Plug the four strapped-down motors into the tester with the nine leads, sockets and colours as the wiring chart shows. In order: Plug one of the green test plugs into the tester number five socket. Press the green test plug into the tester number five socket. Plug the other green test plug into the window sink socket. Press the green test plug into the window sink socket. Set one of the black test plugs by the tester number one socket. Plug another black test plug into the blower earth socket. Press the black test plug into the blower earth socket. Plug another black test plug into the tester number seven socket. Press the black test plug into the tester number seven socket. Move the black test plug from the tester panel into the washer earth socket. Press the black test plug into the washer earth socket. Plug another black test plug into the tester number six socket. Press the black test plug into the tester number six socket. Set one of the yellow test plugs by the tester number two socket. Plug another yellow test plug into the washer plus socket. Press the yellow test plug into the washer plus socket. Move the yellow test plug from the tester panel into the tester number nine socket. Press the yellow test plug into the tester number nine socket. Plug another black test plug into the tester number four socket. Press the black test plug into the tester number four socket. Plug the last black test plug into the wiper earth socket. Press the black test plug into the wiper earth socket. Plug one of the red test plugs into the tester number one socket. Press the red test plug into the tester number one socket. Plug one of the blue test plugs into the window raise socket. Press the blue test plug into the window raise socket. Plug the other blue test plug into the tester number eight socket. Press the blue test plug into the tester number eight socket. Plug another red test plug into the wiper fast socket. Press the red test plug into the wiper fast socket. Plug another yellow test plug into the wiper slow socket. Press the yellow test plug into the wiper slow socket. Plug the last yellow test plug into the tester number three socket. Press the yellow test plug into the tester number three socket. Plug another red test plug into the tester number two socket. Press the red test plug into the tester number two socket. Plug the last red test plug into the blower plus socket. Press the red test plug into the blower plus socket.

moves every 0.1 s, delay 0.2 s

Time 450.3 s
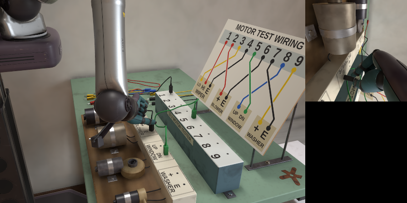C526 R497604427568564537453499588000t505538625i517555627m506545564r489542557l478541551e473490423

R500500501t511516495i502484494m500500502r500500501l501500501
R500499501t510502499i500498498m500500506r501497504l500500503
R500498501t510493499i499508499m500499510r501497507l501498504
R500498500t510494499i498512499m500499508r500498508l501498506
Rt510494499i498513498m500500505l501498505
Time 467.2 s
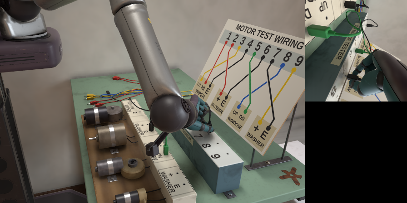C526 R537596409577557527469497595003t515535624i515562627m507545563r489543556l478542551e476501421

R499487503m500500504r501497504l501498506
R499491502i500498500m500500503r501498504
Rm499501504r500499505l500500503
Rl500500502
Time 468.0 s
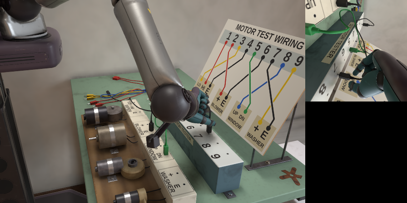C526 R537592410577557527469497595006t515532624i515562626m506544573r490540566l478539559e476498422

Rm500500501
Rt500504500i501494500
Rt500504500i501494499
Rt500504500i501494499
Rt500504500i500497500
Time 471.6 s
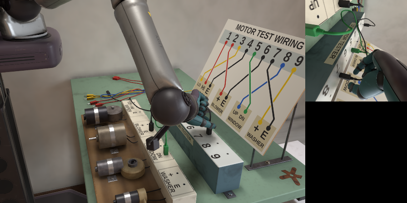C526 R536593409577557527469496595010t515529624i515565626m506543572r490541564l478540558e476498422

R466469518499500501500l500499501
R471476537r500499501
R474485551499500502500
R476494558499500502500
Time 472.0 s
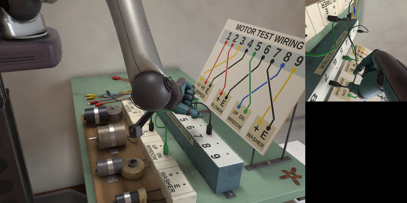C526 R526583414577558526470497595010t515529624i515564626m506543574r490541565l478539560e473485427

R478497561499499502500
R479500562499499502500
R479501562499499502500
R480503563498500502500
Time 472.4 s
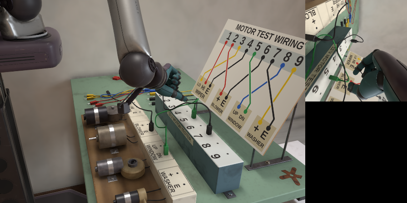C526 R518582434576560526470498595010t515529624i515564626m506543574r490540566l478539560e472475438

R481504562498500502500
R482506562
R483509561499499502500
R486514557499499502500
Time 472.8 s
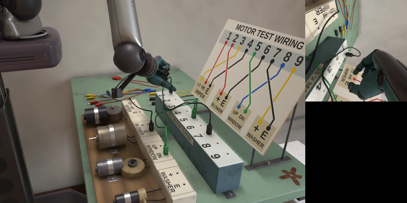C526 R512584455575562524470499595010t515529624i515564626m506543574r490540566l478539560e471469449

R489518551499500502500
R494522539499500502500
R499523527
R501517514
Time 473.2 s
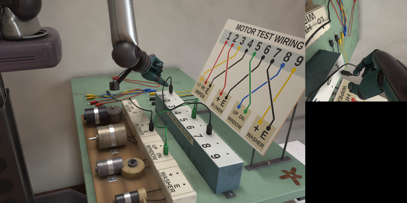C526 R508590473573564524469500595010t515529624i515564626m506543574r490540566l478539560e472470457

R501509506
hold
hold
hold
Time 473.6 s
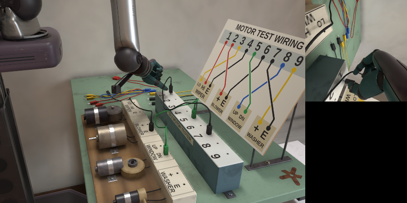C526 R508594476573564524469500595010t515529624i515564626m506543574r490540566l478539560e475473458

hold
hold
R499500499
R500500498
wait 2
R499499500
hold
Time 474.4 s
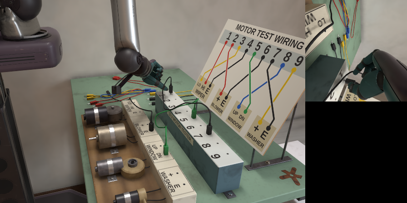C526 R509594476573564524469500595010t515529624i515564626m506543574r490540566l478539560e475473458

hold
R507503503
R515507506
R519508507
R516506506
R509503503
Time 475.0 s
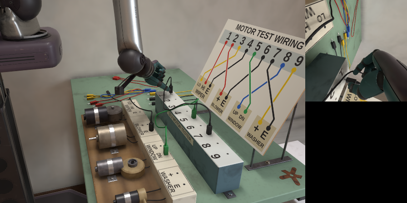C526 R513596478573564524469500595010t515529624i515564626m506543574r490540566l478539560e476475459

hold
R500500500
hold
hold
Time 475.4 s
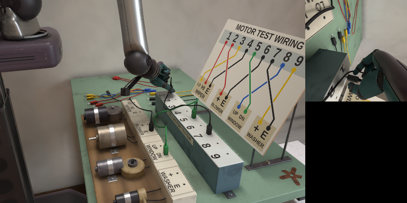C526 R515597478573564524469500595009t515529624i515564626m506543574r490540566l478539560e477476459

Rt500504501i501494500
hold
Rt500505500i501494500
Rt500506500i500496500
Rt501512496i501489496m500500499r500500499l501500499
Rt502526490i504475489m500500497r500500497l501500497
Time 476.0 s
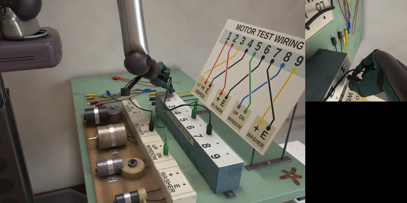C526 R515597478573564524469500595003t515533625i516558626m506543574r490540566l478539560e477476459

Rt504534484i507467482
Rt503530486i506471485m500500497r500500497
Rt503528487i505472486m500500497r500500497l501501497
Rt503526489i505474488m500500497
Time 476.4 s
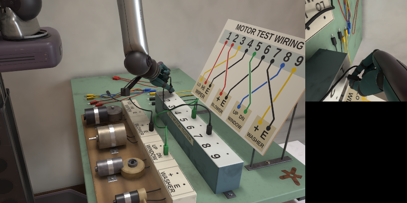C526 R515597478573564524469500595000t515536624i516556625m506543571r490540563l479539557e477476459

Rt503524490i505475489m500500497r500500497
Rt502522491i504477490m500500497r500501497l500500498
R499499500t502519493i504481492m500500497l500500498
R499496500t502516495i503483494m500500497r500501497l500500498
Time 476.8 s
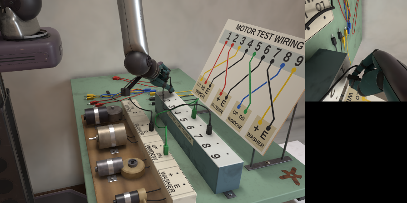C526 R515597478573564524469500595000t515536624i516557626m507544568r490540560l479540554e477476459

R499494500t501514496i500485495m500500497l500501498
R499491499t500513496i497487495m500501498r499501498
R499486499t500512497i501488496m500501498
R499480500t501510497i502490497r499502499l500501499
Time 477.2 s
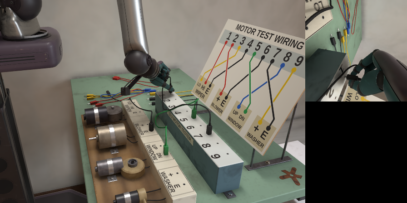C526 R515596478573564524469500595000t516535625i516557626m507544564r490541557l479540552e476475460

R499477500t501508498i501492498m500500501r500501501l500501500
R499482500t500507498i500493498m500500502r500500502l500500502
Rt500506498i500494498m500499504r500499503l501499503
Rm500499504r500499503l501499503
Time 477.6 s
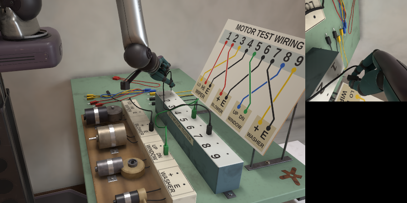C526 R515590479573564524469500595001t515535625i516557627m507544564r490543557l478542551e472469461

Rt501506499m500499504r500499503l501499503
Rt501505499i501495499m500500503r500499503l500499503
Rm500500503r500499503
R499494492l500500502
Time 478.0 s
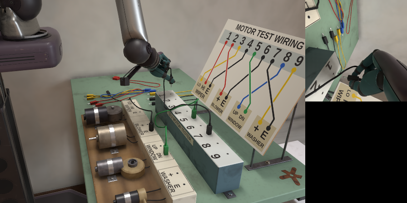C526 R515588479573564524469500595001t514534625i516557626m507543568r490541561l479540555e472469461

R499485478m500500502r500500502
R500476461500501500500
R499473448500502500500m500500502
R499474440500503500500r500500501l501500501
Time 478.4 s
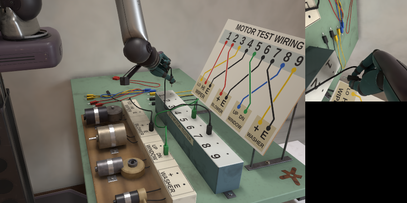C526 R515586475573564524469500595001t514534625i516557627m507543571r490540563l478540557e470466458

R499478436500503500500
R499483434500503500500
R500488433500503500500
R499491432500503500500i501496499
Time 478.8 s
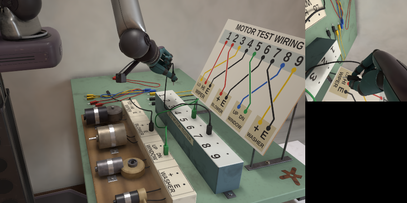C526 R515577454574564521472500596001t514534625i516557627m507543573r490541564l479540558e466464450

R499494432500503500500
R499496432500503500500
R499499432499503500500t501504499
R499501432499503500500
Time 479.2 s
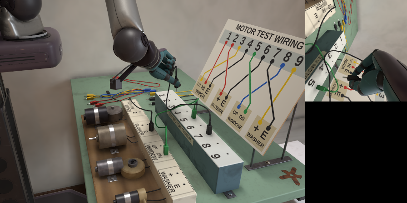C526 R516574431574564519476500597001t514534625i516558627m507543573r490541565l479540558e467467439

R499502432500503500500
R499504432500503500500
R498506432500503499500
R498510434499503499500
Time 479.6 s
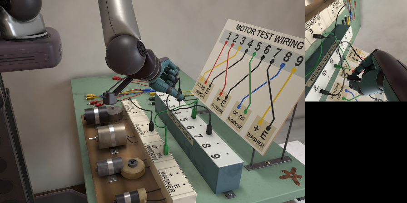C526 R516575408575565516479500598001t515534625i517558627m507543573r490541565l479540558e467476427

R498516435500503500500
R498524441500504500500
R498535449
R499542461499503499500
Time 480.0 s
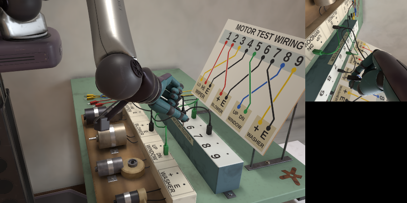C526 R516579385575565514482499598001t515534625i517558627m507543573r490541565l479540558e466489413

R499544473499503499500
R499540484
R499534492
R499524497
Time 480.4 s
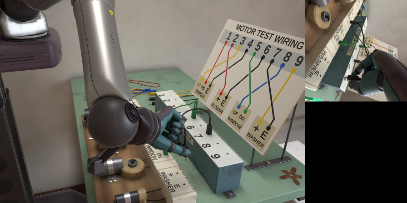C526 R516593371575564512485500599001t515534625i517558627m507543573r490541565l479540558e464504404

R499513499
hold
hold
R499499501
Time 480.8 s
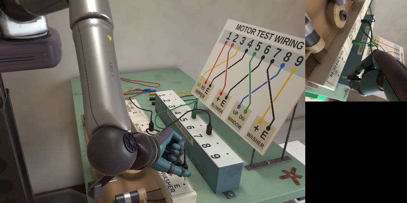C526 R516601370576564511486500599001t515534625i517558627m507543573r490541565l479540558e464510402

hold
R499499501501501500500
R500501499506501502500
R500503498510500503500
R499505498509500503500
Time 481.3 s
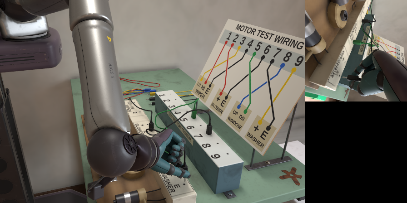C526 R516601370575565512487498599001t515534625i517558627m507543573r490541565l479540558e463510401

R498505499506500502500
R499505500
R499505501
hold
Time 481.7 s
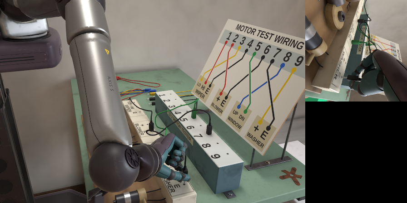C526 R516603369573566517487489598001t515534625i517558627m507543573r490541565l479540558e461517399

hold
hold
R499499500t501506499i500493498
Rt502514496i501486495m500500499r500500499l500500499
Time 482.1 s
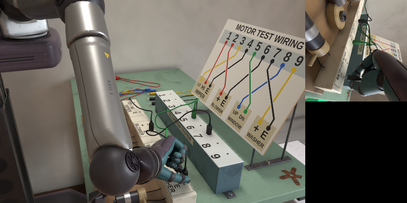C526 R516604369573566517487489598001t514534625i517558627m507543573r490541565l479540558e461517399

R499500499t503523492i503477491m500500497r500500497l500500498
Rt504529488i505472487
R498501499i505472486m500500497r500500497l501500498
R499502499i502471486m500500497r500500497l501501498
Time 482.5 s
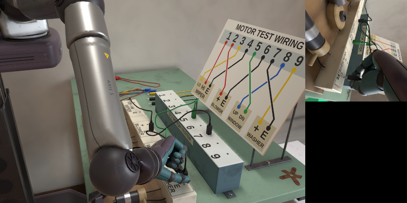C526 R516604369573566518486489598000t515537625i519557627m507543570r490541562l479540557e461518398

R499502499m500500497l501501498
R499503500t504528488m500500497r500501497l500500498
R499504500m500500497l500500498
R499504501
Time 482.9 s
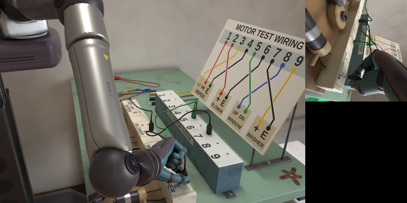C526 R516605369573565518487489598000t514537625i516557627m507544567r490541559l479540554e461519398

Rm500501497r500501498l500501498
hold
hold
Rt504521492i504477491
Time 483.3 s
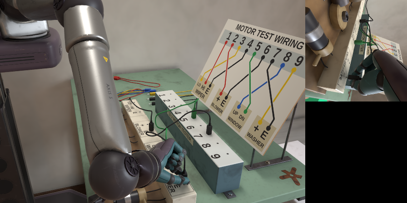C526 R516605369574565518487489598000t513537625i516557627m507544564r490542557l478541552e461519398

R499500501t501507498i501492498
Rt500499500i500501500m500500501r500500501
R499498501t500497500i500503500
R500492501t500495500i500504499
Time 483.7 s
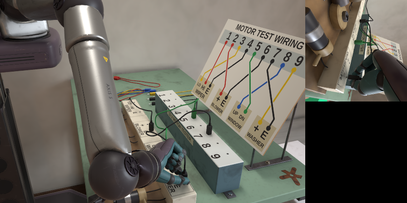C526 R516605369574566517487489598001t513536625i515559627m507545563r490542557l478541552e461519398

R500486501t502494499i500505498m500499505r500499504l500499504
R500482501t502497500i500503499m500500504r500499504l500499503
R500483501i500501500m500500505
R499489501t501501500m499501504r500500502l501498503
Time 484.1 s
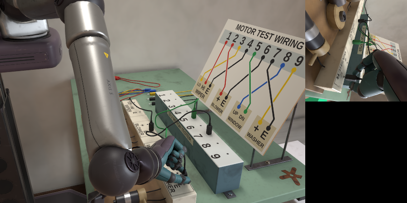C526 R516602369573566517487489598008t514530624i516563625m507544568r490541560l478540554e461516399

Rr500500502l501498503
R499498501
Ri500499500m500500502r500500502l500500502
Rr500500502
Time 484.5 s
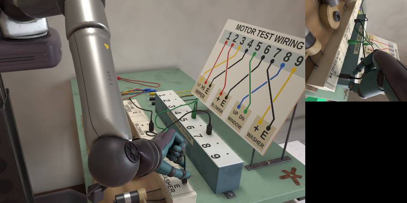C526 R516599369573566517487489598007t515531624i516562626m506545572r490541564l479538558e462514399

hold
Rm500499501r500500502l500501501
Rr500499501
R499499502m500499501
hold
Rm500500501
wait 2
